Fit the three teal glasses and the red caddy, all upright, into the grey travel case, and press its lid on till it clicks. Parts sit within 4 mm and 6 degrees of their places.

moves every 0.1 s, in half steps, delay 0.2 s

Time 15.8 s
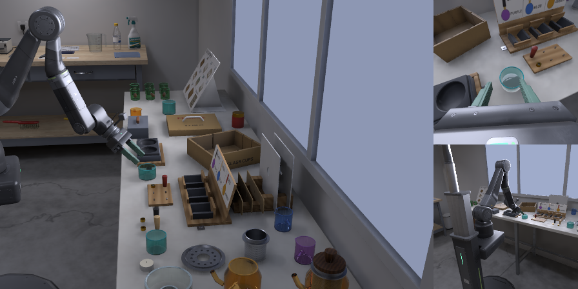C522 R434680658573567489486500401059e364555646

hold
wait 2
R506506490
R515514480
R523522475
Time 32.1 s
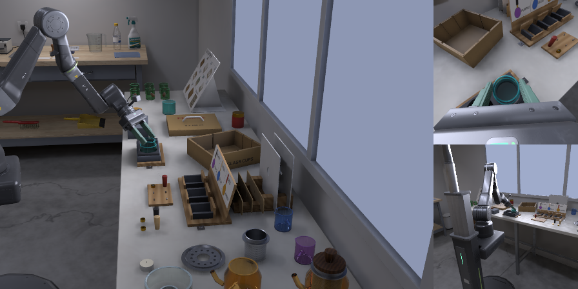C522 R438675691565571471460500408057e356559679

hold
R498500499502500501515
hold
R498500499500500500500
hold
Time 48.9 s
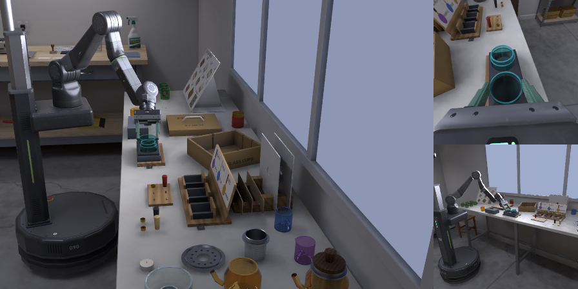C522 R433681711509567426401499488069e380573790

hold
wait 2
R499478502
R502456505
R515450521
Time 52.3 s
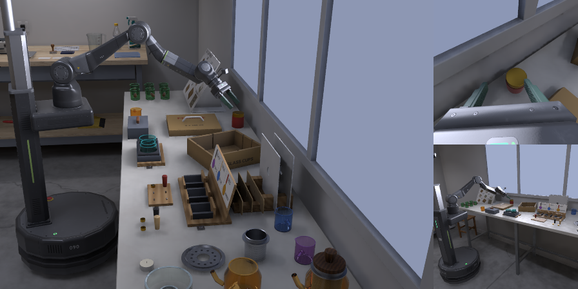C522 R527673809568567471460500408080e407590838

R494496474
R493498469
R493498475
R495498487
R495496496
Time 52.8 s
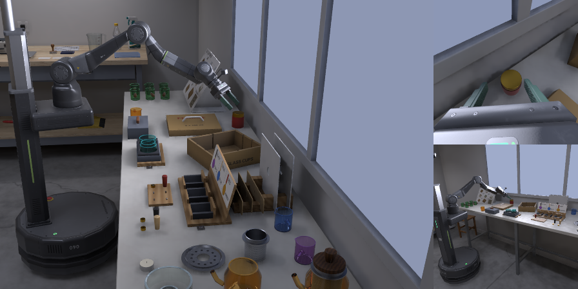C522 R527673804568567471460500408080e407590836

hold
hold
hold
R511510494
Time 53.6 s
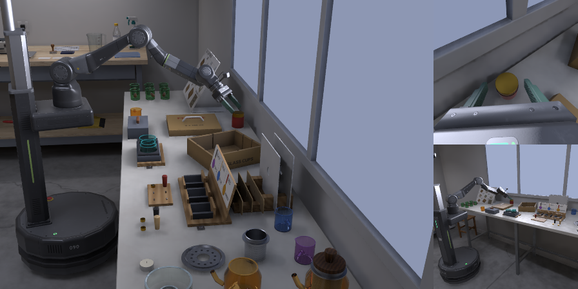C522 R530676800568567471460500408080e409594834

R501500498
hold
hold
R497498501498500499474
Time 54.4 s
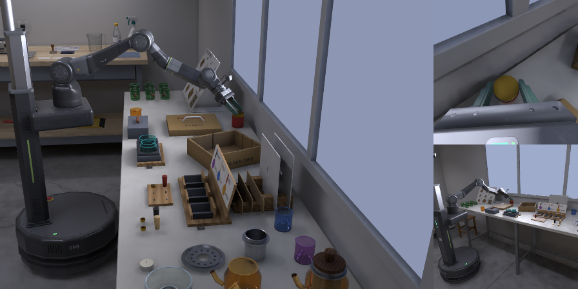C522 R532678799568567470460500408055e411599834

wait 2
R497478501
R494454498
R485426489
R472412479500504500500
R455416464500508500500
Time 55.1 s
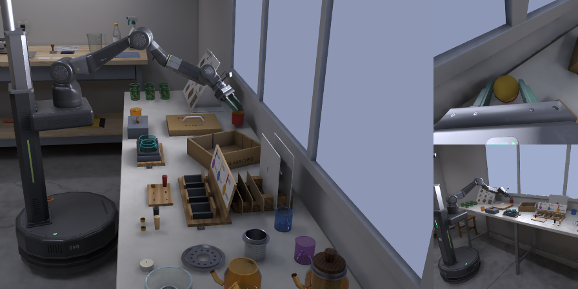C522 R532672798568567470460500408055e410597834

R440432447500514500500
R428450435500520500500
R421464430500526500500
R417478428500528500500
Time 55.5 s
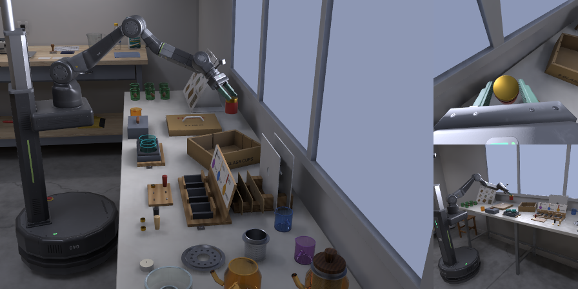C522 R521656789566567465453500411055e402582831

R417486428500530500500
R416492426500530500500
R414494425500530500500
R414496427500530500500
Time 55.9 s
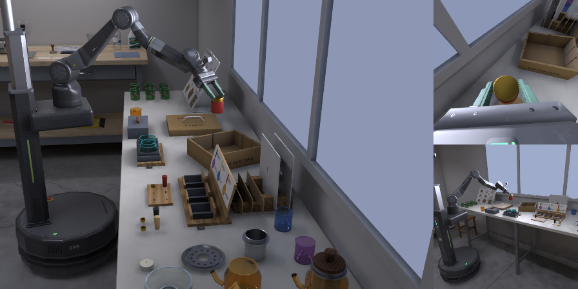C522 R504652773557567452436500423055e394572826

R415496428500530500500
R415498428497530501500
R414496427497530501500
R414496427500530500500
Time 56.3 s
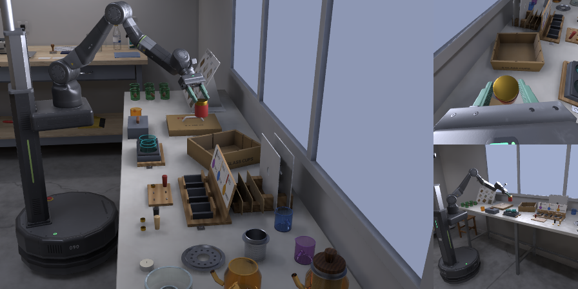C522 R486652756545567441420500440055e387566820

R414496427500530500500
R415496429500530500500
R415496429500530500500
R413496429500530500500
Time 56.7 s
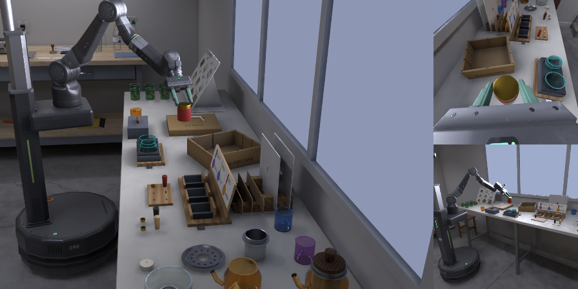C522 R467652740530567432409500459055e382562814

R413498429500528500500
R415498429499524502500
R418500431499520502500
R424510438498514499500
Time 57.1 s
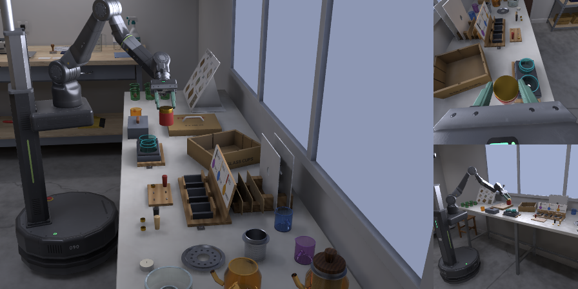C522 R449652724515567427402500479055e377560807

R435520449498508499500
R457526467
R480528485
R493518497
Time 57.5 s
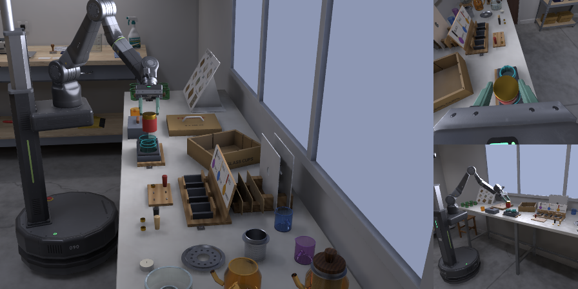C522 R434655712509567426401499488055e372560800

R497506501
hold
hold
hold
R499506502
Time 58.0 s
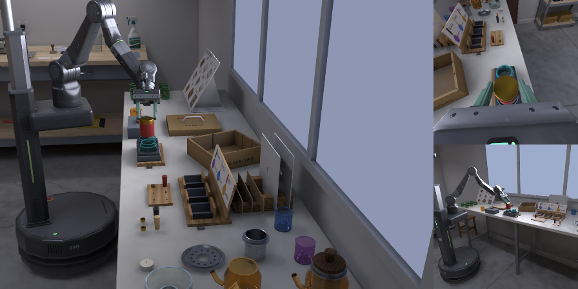C522 R433658710509567426401499488055e373561797

R499516502
R497520501
R497520501
R497530501
R499540502
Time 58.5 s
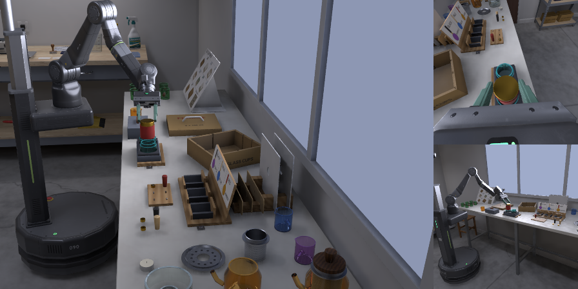C522 R433661710508566426401499488055e374563796

R499544502
R498544504
R497538501501500498500
R497530501
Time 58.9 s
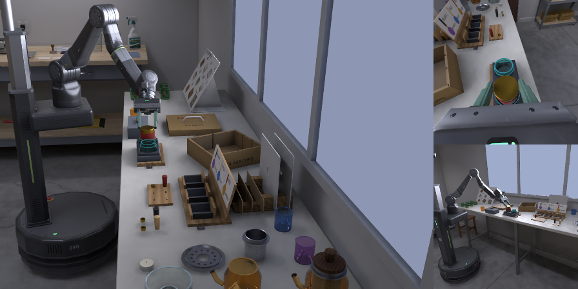C522 R433670710508566426401499488055e377567794

R497514501
hold
hold
R499498502500500500515
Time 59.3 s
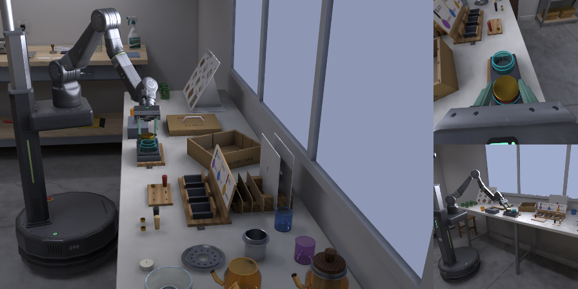C522 R433676710509567426401500488055e378570791

hold
hold
hold
hold
hold
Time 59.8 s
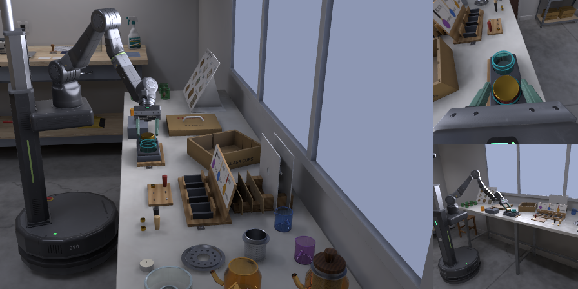C522 R433676710509567426401500488070e379571791

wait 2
R497480503
R494462508
R490458528
R485464552500500500468
R478474578
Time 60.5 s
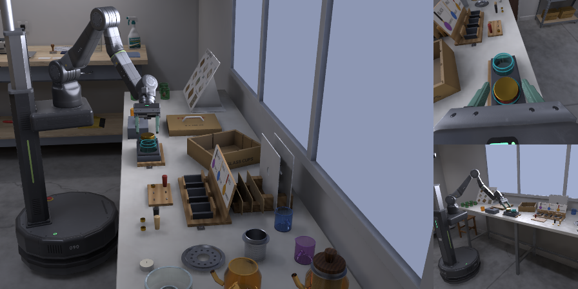C522 R433673711509567426401500488070e377568793

R474486593502500501500
R471494601502498501500
R471498601504498502500
R473500601
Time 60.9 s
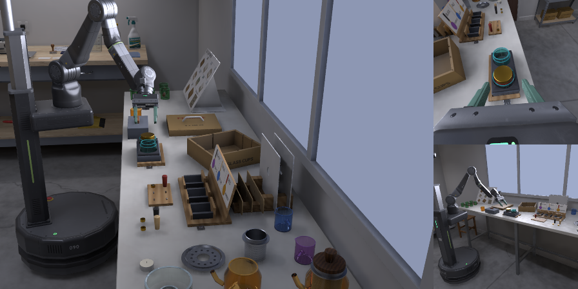C522 R429667726509567426401500488070e373560802

R473500601504498500500
R470500602
R470500602
R473502601504498502500
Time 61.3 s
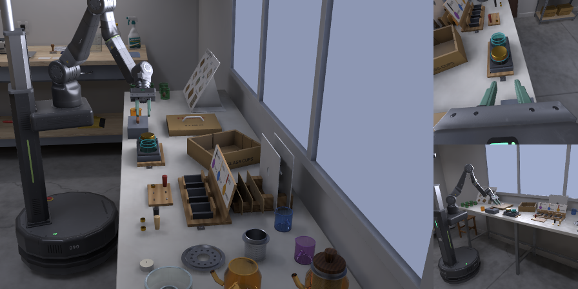C522 R423667748510569428401500486038e370553813

R473504599
R473510595504500500500
R475518585
R481526559
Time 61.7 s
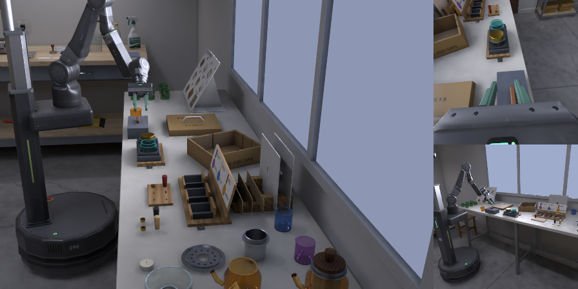C522 R418667768511570429401500485038e367548825

R491528533
R497520512
hold
R497500501
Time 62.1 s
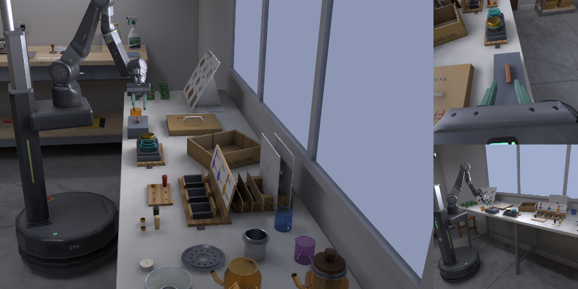C522 R413672784511571430401500485038e369549832

hold
hold
R498498499
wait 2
R497498488
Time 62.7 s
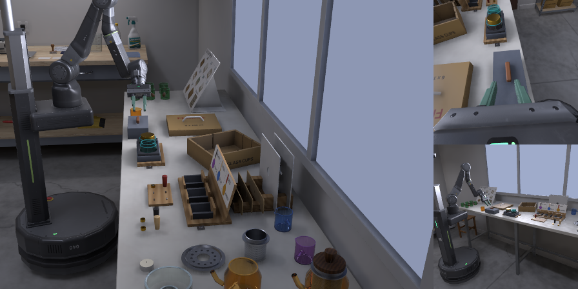C522 R413674784511571430401500485038e370550832

R493498475
R493498471
R493500475
R495500485
hold
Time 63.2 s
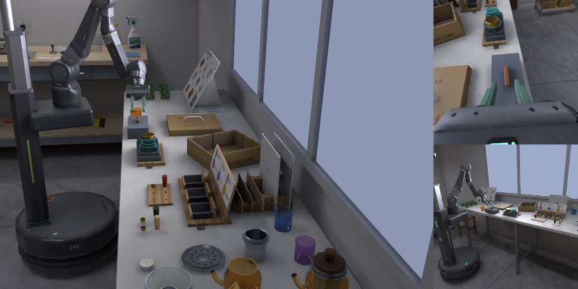C522 R412673780510571430401500485038e370550829

hold
hold
hold
R501514487
R503528473500500500487
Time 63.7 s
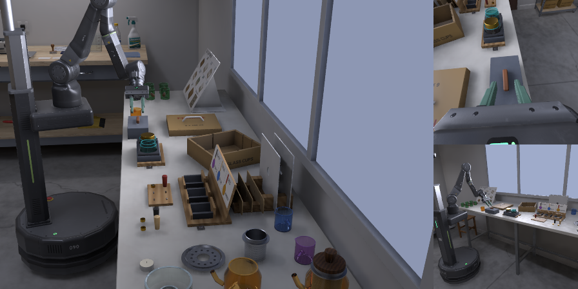C522 R412674777511571430401500485038e369550827

R503534467
R503528473
R502516486
R500504496
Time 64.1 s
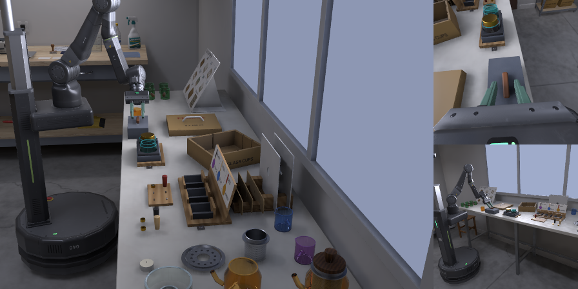C522 R413680772510571430401500485026e373553822

hold
R497498501500500500475
hold
hold
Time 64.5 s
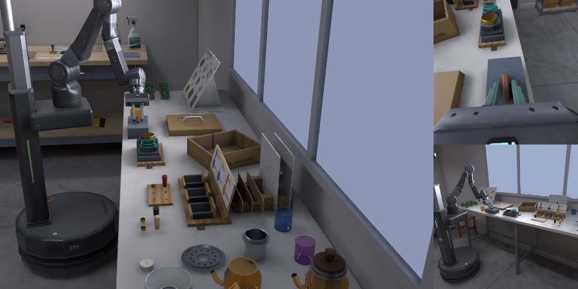C522 R413681771510571430401500485015e375555820

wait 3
R499474502
R501448498
R502424486
R507410468498500499500
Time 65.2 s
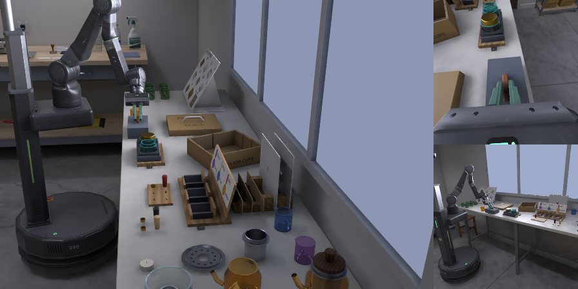C522 R413679770510571430401500485013e374554821

R514414445
R521428424
R527448409
R530464402
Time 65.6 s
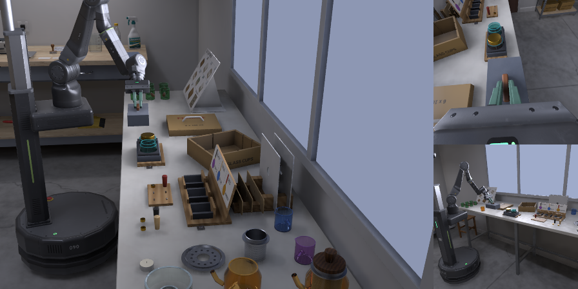C522 R415662764511571430401500485013e361546823

R532476398500498500500
R531484396
R531490396
R531492396
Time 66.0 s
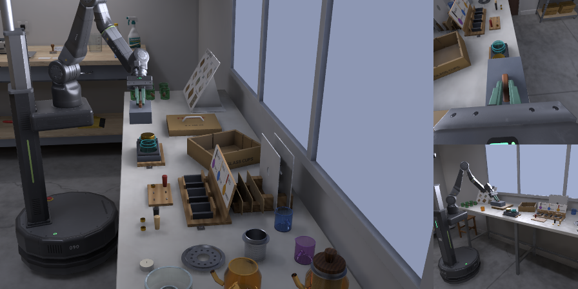C522 R422653742511571431401500485013e361547815

R531492396
R531494396
R530504404
R526516418
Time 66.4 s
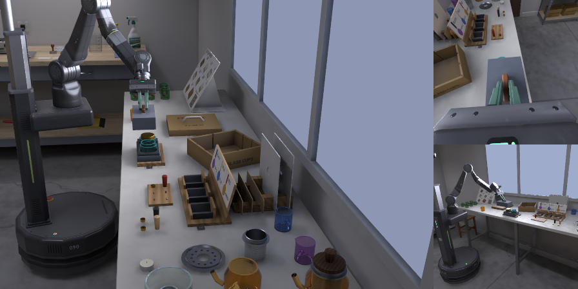C522 R429652719511571431401500484013e366554804

R516526446
R508530475
R500518494
R500506500
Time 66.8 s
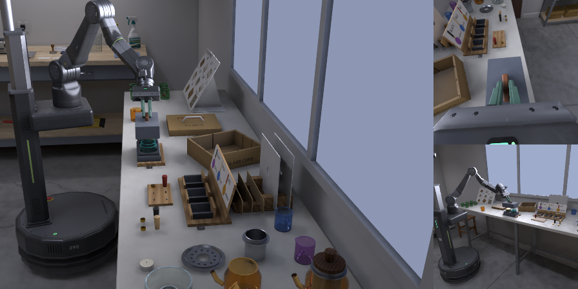C522 R434655701511571431401500484013e372563794

hold
hold
hold
hold
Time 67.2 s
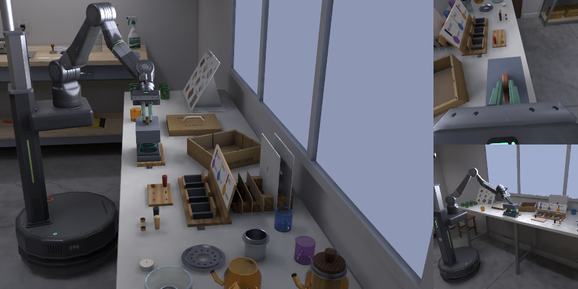C522 R435658700511571431401500484013e373565793

R497516503
R497532503
R497540501
R497538501498498499500
R499530502
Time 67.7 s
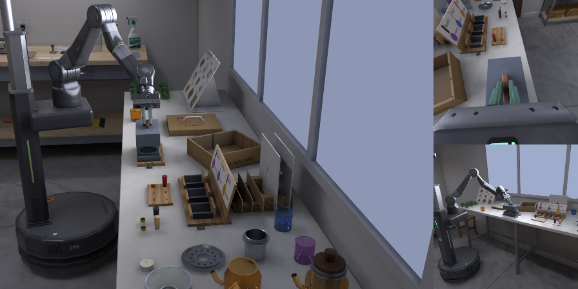C522 R435661700511571431401500484013e374566792

R497522501500500500500
R497516501
R499514502
R499508502
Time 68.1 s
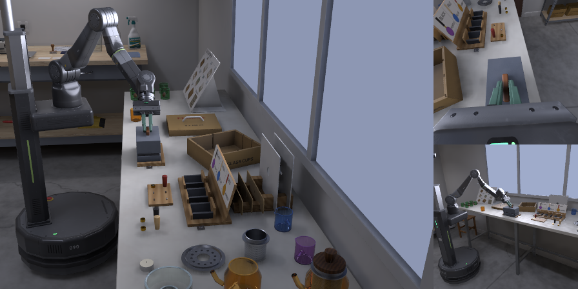C522 R435669700511571430401500484013e376569789

hold
hold
R499504502
R499512502
R497518501
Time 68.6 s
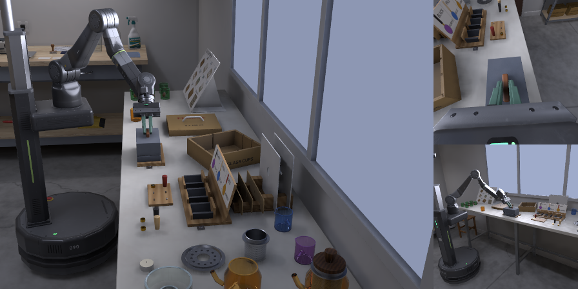C522 R435671700511571430401500484013e377571789

R497524501
R497532501
R499536502
R499540502
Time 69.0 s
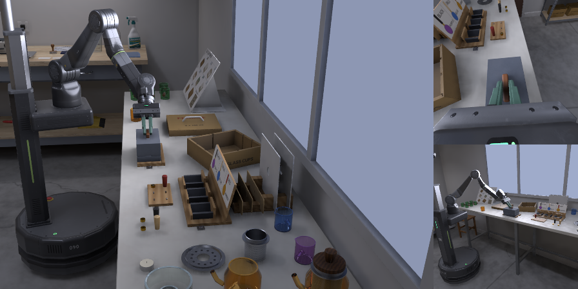C522 R435672700512570430401500484013e377571788

R499542502
R499544502
R499542502
R499532502
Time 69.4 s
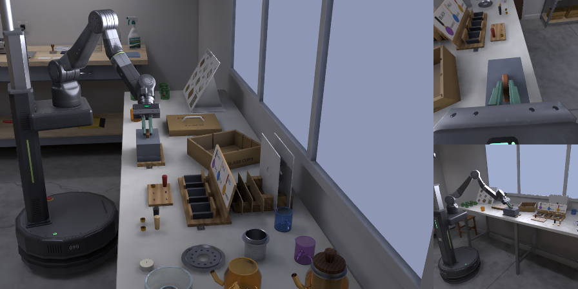C522 R435672700512568428401500484013e377572787

R499520502
R499510502
R499500502
R499492502
